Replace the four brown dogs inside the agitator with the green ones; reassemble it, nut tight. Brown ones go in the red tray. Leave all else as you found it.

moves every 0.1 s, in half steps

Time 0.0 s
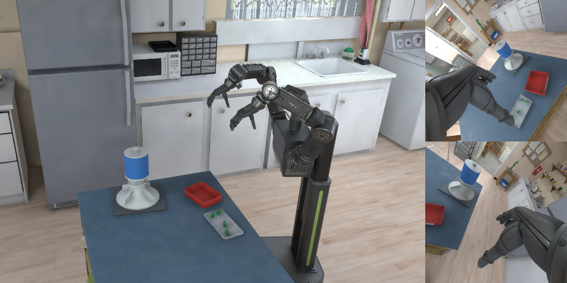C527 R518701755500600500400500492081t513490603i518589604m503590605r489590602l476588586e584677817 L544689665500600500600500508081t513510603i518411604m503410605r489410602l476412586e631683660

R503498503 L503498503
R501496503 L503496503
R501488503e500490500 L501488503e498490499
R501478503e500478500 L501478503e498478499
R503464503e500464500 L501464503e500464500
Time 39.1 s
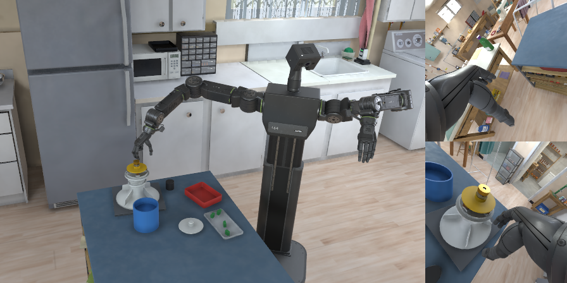C527 R427750704515598490413508451056t513504604i520573605m505573605r492534555l482532550e485685778 L657690616500600500522500598081t513510603i518411604m503410605r489410602l476412586e718659688

R477412394515592518500
R484426405513580517500
R491444415515570513500
R497472425514560509500e485528376 Le500500500
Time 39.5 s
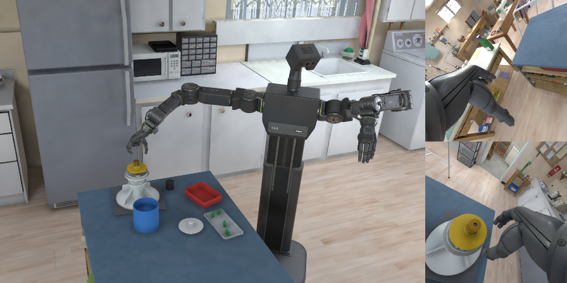C527 R423738689504600494400503494056t513504604i520573605m505573605r492534556l482532550e481690762 L657690616500600500522500598081t513510603i518411604m503410605r489410602l476412586e718659688

R499512437513550506500e492522380
R501540452511536506500e497512405
R502548469507522504500e500506435
R502540486
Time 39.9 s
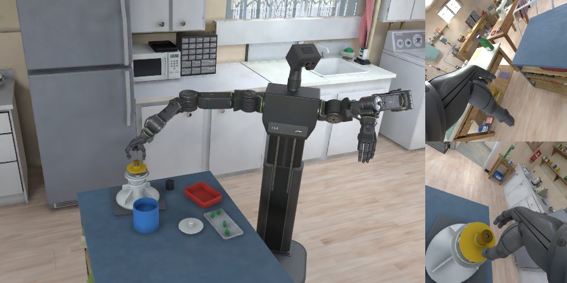C527 R423742681501600499401501517056t513504604i520573605m505573605r492534556l482532550e480693747 L657690616500600500522500598081t513510603i518411604m503410605r489410602l476412586e719659689

R501524496
hold
hold
hold
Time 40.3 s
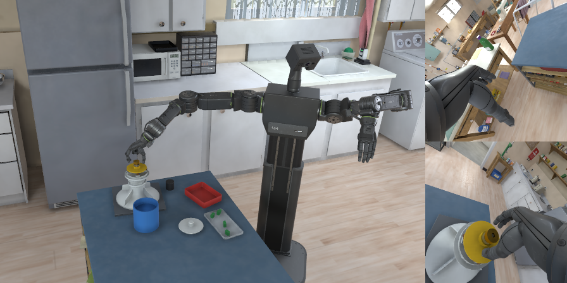C527 R423745680500600500402500519056t513504604i520573605m505573605r492534556l482532550e480693745 L657690616500600500522500598081t513510603i518411604m503410605r489410602l476412586e719659689

hold
hold
R504500501
R506500500
hold
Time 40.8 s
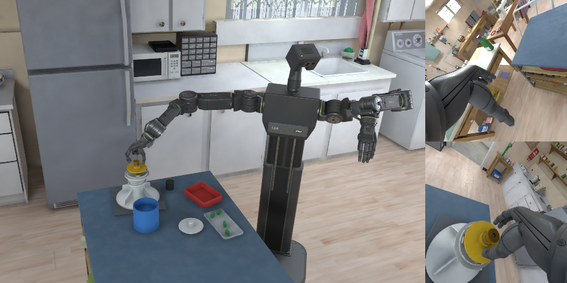C527 R423745680500600500402500518056t513504604i520573605m505573605r492534556l482532550e480693745 L657690616500600500522500598081t513510603i518411604m503410605r489410602l476412586e719659689

hold
R504498501
hold
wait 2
Rt500506500i500494500m500495500
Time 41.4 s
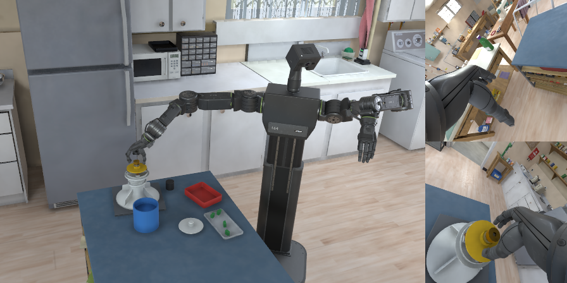C527 R423746680500600500402500518056t513505604i520573605m505573605r492534556l482532550e480693745 L657690616500600500522500598081t513510603i518411604m503410605r489410602l476412586e719659689

R501498503t500512500i500489500m500489500
R501498504t500513500i500488500m500488500
Rt500512500i500488500m500488500
Rt500510500i500488500m500489500
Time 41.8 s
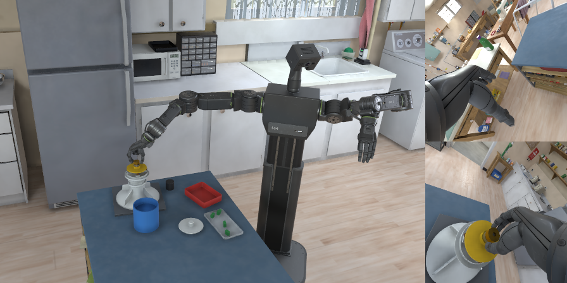C527 R423746680500600500402500518028t513519604i520559606m505559605r492534556l482532550e480693745 L657690616500600500522500598081t513510603i518411604m503410605r489410602l476412586e719659689

Rt500509500i500494500m500490500
Rt500502500i500498499m501500500
R504498501t500509497i499494498m500497498r500500499l500500499
Rt501519494i499489497m500492496r500500497l501500498
Rt502525491i498486496m499488495
R504498501500492500500l501500498
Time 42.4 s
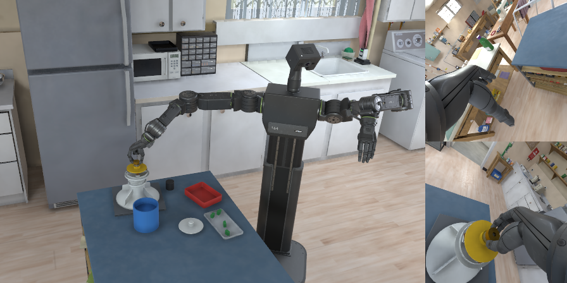C527 R423746680500600500402500518022t513522604i520557605m505556605r492534553l483533548e480693745 L657690616500600500522500598081t513510603i518411604m503410605r489410602l476412586e719659689

R504496501500480500500t502525491i498484495m500487495r500500498l501500498
R501496503500464500500r500500498
R501496503500452500500r500500498l500500498
R501498503500442500500t501518495i497488497m500491497r500500498l500500498
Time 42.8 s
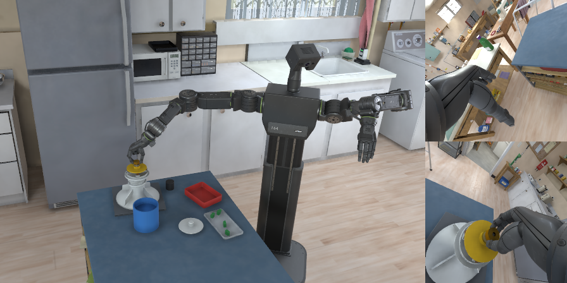C527 R423746680500600500400500501022t513522604i521556605m505556605r492534551l483533546e480693748 L657690616500600500522500598081t513510603i518411604m503410605r489410602l476412586e719659689

R504498501499434502500t502518495i497489497r500500498
R504498501499422502500t502519494i497488497r500500498l500501498
R504498501500412500500t502522493i498486496m499489496r500501498
R504498501500402500500t502524491i498485495m499487495
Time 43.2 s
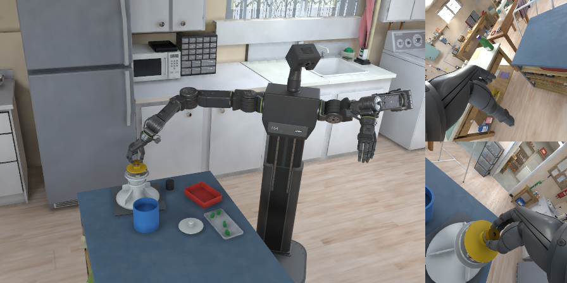C527 R423746680500600501408500461022t513522604i520557606m505556605r492534548l482533544e480692755 L657690616500600500522500598081t513510603i518411604m503410605r489410602l476412586e719659689

R504498501500398500500t502525491i498484495l500501499
R504496501498402499500r499501499
R503496503497412501500t503524491
R504496501497432501500
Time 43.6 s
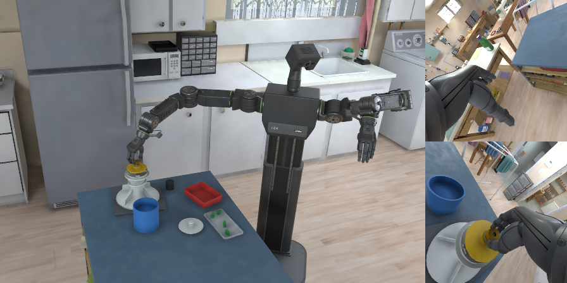C527 R423746680500600501434501425021t512522604i521557606m504556605r491535548l482534543e480691759 L657690616500600500522500598081t513510603i518411604m503410605r489410602l476412586e719659689

R504496501497456501500
hold
hold
hold
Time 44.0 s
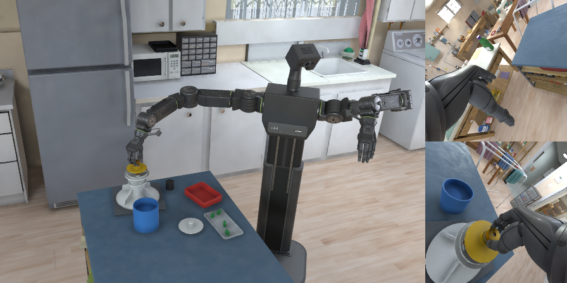C527 R423745680500600500449500414021t512522604i520556606m504556605r491535547l482534543e480691759 L657690616500600500522500598081t513510603i518411604m503410605r489410602l476412586e719659689

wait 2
Rt502513497i499492498m501494498
Rt501500500i500499500m500499500
Rt500499500i500501500m500501500
R505496504t500499500i500502500m500501500
Rt500499500i500502500m500502500
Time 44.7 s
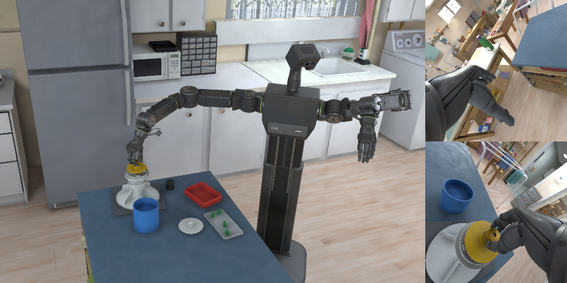C527 R423745680500600500449500414026t512520605i521558606m504558606r491535547l482534543e480691759 L657690616500600500522500598081t513510603i518411604m503410605r489410602l476412586e719659689

Rt500498500i500503500m500502500
R509498511t500493499i499507499m500508499r500499502l500499503
R515500518t500493500m501509499r500499505
R527500515500504500500t500495500m501506500l500499505
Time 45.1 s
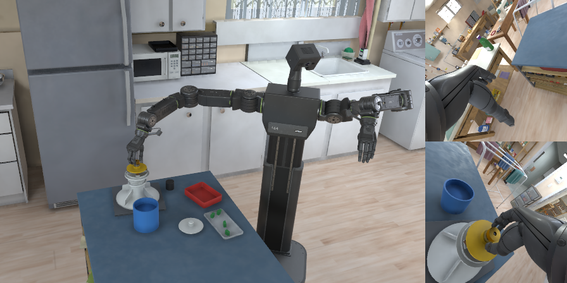C527 R424745681500600500449500414037t512515604i520564605m504565605r491534550l482533545e480691760 L657690616500600500522500598081t513510603i518411604m503410605r489410602l476412586e719659689

R537498508500508500500m501501500
R547498504500512500500m501498500r500500502l501500503
R549498510500514500500i500498500m501494499r500500502
R542496526500514500500m501491499
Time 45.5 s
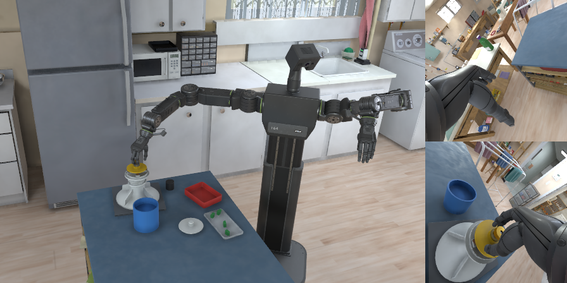C527 R429746682499600500445500416045t512513604i520566605m505574606r491534553l482533549e481690765 L657690616500600500522499598081t513510603i518411604m503410605r489410602l476412586e719659689

R528496538501514498500m500488499r500500502l500500501
R504496547501514498500m499486498
R482498549500516500500m498487498
R465500543500516500500m498491498
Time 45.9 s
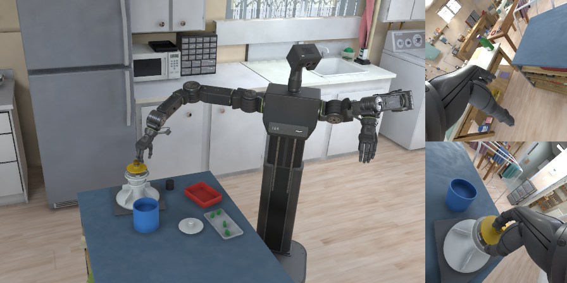C527 R432745687500600500440500420038t512513604i520565605m507561604r491534555l482533550e482689770 L658690616500600500522500598081t513510603i518411604m503410605r489410602l476412586e719659689

R457502537500516500500m498497500
R456502520501514498500m498501501
R457500503500514500500i500502500m499505501
R466498483500514500500i500504501m500506501
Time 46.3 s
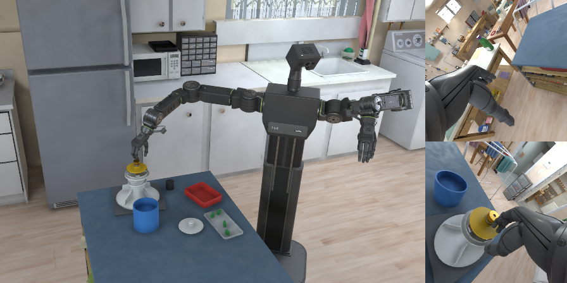C527 R426745691500600500434500425036t512513604i520562605m504560604r491534555l482533550e482689770 L657690616500600500522500598081t513510603i518411604m503410605r489410602l476412586e718659688

R479498466500514500500i500504501m501505501
R499498456500514500500i500506501
R519498454500514500500
R534498452499514502500
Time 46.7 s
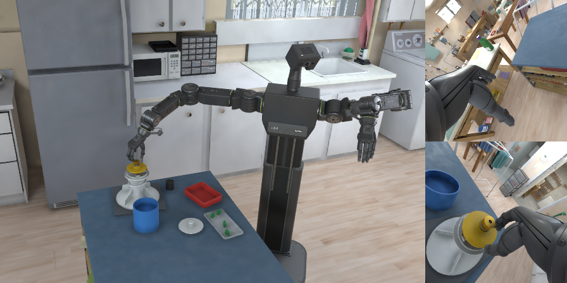C527 R423745687500600500428500431040t512513604i517566606m505565605r491534555l482533550e481690764 L656690616500600500522500598081t513510603i518411604m503410605r489410602l476412586e718659688

R547496452499514502500i502502500
R555496465499514502500i502496500
R558494483500514500500i502494499
R552496508500514500500m501492499
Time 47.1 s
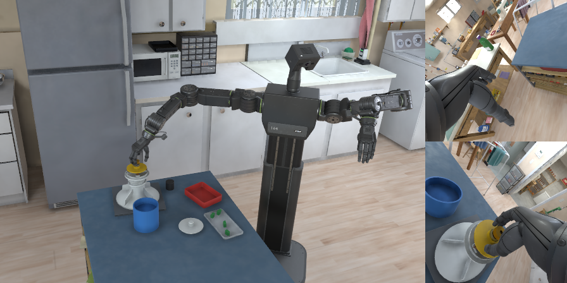C527 R429745680500600500423500436045t512513604i520568605m505574606r491534555l482533550e481690763 L657690616500600501522499598081t513510603i518411604m503410605r489410602l476412586e719659689

R539496529500514500500i500498500m500489498
R518498543500514500500m499488498
R496498551500514500500m498488497
R480500555501514498500
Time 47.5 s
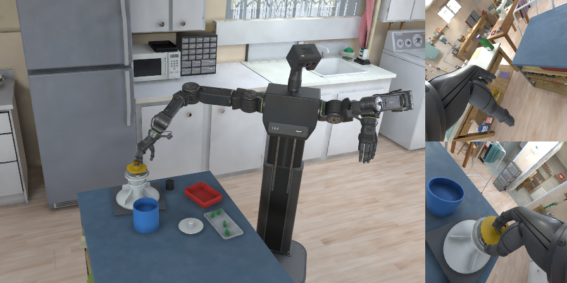C527 R434745683499600500419499441039t512513604i520566605m507562604r491534555l482533550e482689767 L658690616500600500522500598081t513510603i518411604m503410605r489410602l476412586e719659689

R470502549501516498500e504502520
R464502535501516498500m499501501
R458502518500516500500m499503502
R459500495502514501500m500505502
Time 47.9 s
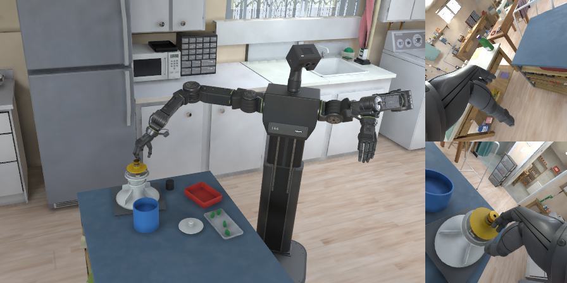C527 R429745690500600500414500448036t512513604i520562605m505561604r491534555l482533550e482689769 L657690616500600500522500598081t513510603i518411604m503410605r489410602l476412586e718659688

R468500475500514500500i500504500
R486498460500514500500i500504500
R503498451500514500500i501505500
R518498445500514500500i502505500m500501500
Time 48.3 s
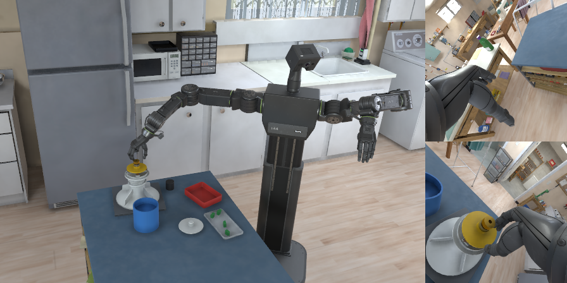C527 R425745687500600500411500454039t512513604i518564605m505565605r491534555l482533550e481691763 L657690616500600500522500598081t513510603i518411604m503410605r489410602l476412586e718659688

R530496445499514502500i502503500
R542496453499514502500i502497500
R550494468499512502500i501495500
R551496491500512500500i501496500m501493499
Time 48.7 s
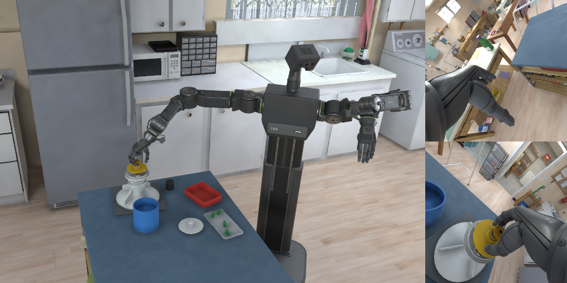C527 R428745679500600500408500461046t512513604i520569605m504573606r491534555l482533550e480692758 L657690616500600500522499598081t513510603i518411604m503410605r489410602l476412586e718659689

R548496515500512500500i500497500m501489498
R531496535500514500500m500486498
R514496549500516500500m498486498
R498498558500516500500m497488498
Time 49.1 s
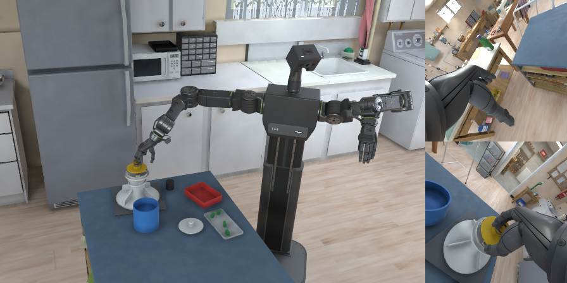C527 R435745680499600500406499467039t512513604i520565605m508563604r491534555l482533550e480691761 L658690616500600501522499598081t513510603i518411604m503410605r489410602l476412586e719659689

R486500558501516498500m497495499
R473502546501512498500m498499500
R462502532m499503501
R459502510i499504500m500506501
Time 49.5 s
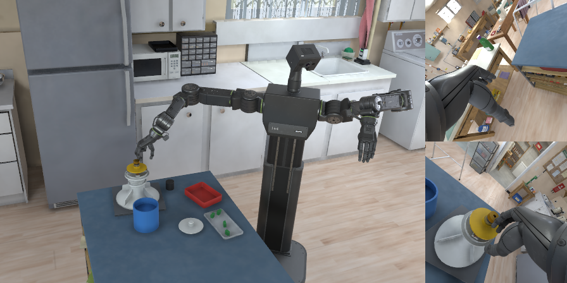C527 R432744688500600500403500474035t512513604i520561605m504559604r491534555l482533550e481690765 L657690617500600500522500598081t513510603i518411604m503410605r489410602l476412586e718659688

R459502491m501506501
R472500470500502500500i500507501m501504501
R487500456i501507501
R503498446i501506501e492506451
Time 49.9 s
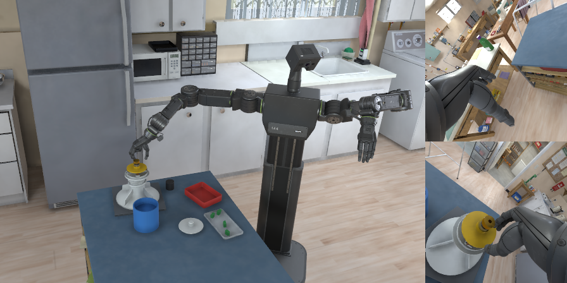C527 R426745686500600500403500475040t512513604i518566605m505565605r491534555l482533550e480692760 L657690617500600500522500598081t513510603i518411604m503410605r489410602l476412586e718659688

R516498442i502503500e494504454
R532496447e496502465
R544496462i502496500e498502480
R551496485i501496500m501494499e499498502
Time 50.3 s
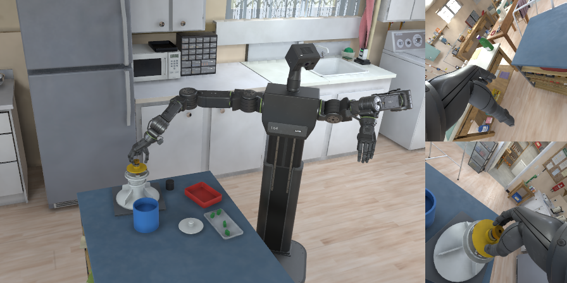C527 R428745678500600500403500476046t512513604i520569605m505574606r491534555l482533550e480692754 L657690616500600500522499598081t513510603i518411604m503410605r489410602l476412586e719659688

R551496510i500496500m501489499
R537496535m499486498
R519496552m498485498
R501498563m497488498
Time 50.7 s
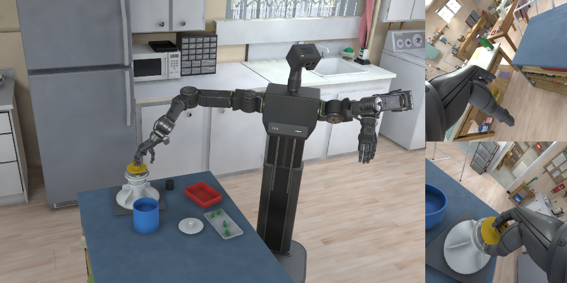C527 R434745678500600500403500474041t512513604i520566605m509568605r491534555l482533550e480691758 L657690616500600501522499598081t513510603i518411604m503410605r489410602l476412586e719659689

R488502565
R473504552501504498500m498499500
R464504535501506498500m499503501
R461502511500520500500i500504500m500506501
